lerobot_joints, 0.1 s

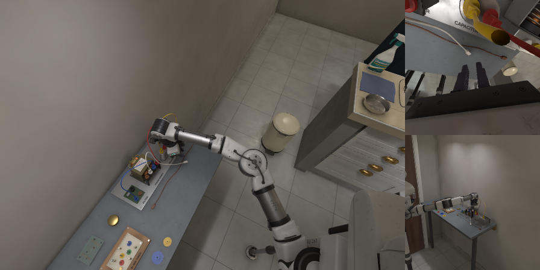R joints 52 106 -104 59 102 -104 -26, 779 -293 95, -30 -17 -94, 50 -87 0, 18. Torso joints 607. Base. Camera 575 115 960, 15 -53 -84, -92 -38 7
{"j1.pos": 51.5, "j2.pos": 105.6, "j3.pos": -104.3, "j4.pos": 59.1, "j5.pos": 102.0, "j6.pos": -104.4, "j7.pos": -25.8, "grip.pos": 17, "t1.pos": 607.3, "forward.pos": 0.0, "left.pos": 0.0, "turn_left.pos": 0.0}

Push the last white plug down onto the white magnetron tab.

{"j1.pos": 55.2, "j2.pos": 105.3, "j3.pos": -103.3, "j4.pos": 65.7, "j5.pos": 100.7, "j6.pos": -101.1, "j7.pos": -27.0, "grip.pos": 16, "t1.pos": 607.3, "forward.pos": 0.0, "left.pos": 0.0, "turn_left.pos": 0.0}
